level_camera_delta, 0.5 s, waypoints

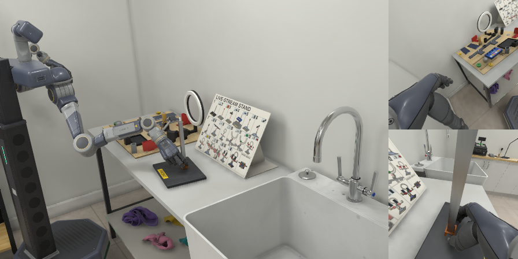R -109 783 1634, 47 87 14, 32 -2 -95, 21, tips 15 29 124, 23 65 125, 6 65 125, -10 43 56, -22 42 51. L -868 536 2409, 6 98 -16, -94 0 -35, 96, tips 15 12 123, 21 -106 124, 4 -106 125, -13 -107 122, -28 -104 102. Base. Camera 828, -3 36 93, 100 8 0

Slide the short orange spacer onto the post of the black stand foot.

R501506500500500500485t501507498i500496499m500497499r500499500l501500501 L500500500 B500500500
